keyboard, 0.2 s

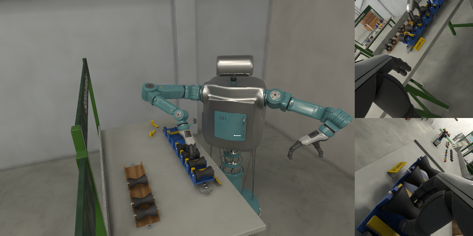R 33 757 1168, -3 100 -1, 31 0 -95, 36, tips 15 21 124, 21 72 126, 4 73 126. L 547 658 953, 0 100 0, 100 0 -4, 96, tips 15 22 118, 21 -115 119, 5 -115 120. Base. Camera 849, -2 42 91, 100 5 0

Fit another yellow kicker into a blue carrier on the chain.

R> r27
